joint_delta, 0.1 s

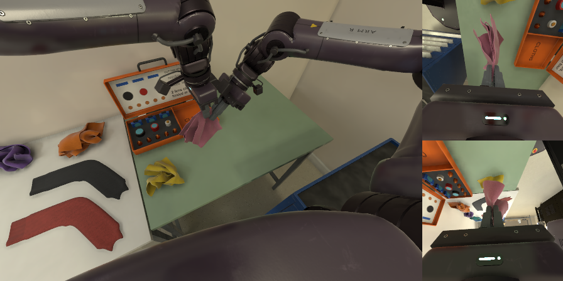R joints 117 55 -117 103 -50 45 51, 478 -127 263, -12 66 -74, -98 -18 0, 4. L joints 121 -1 -106 81 -70 32 97, 473 -103 286, 3 -13 -99, 98 19 0, 4. Torso joints 739. Base. Head -16 54. Camera 126 -23 639, 56 -16 -82, -27 -96 0

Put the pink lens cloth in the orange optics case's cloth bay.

R486511504497520511499502 L509472484467481529474496 B500500500 E500500
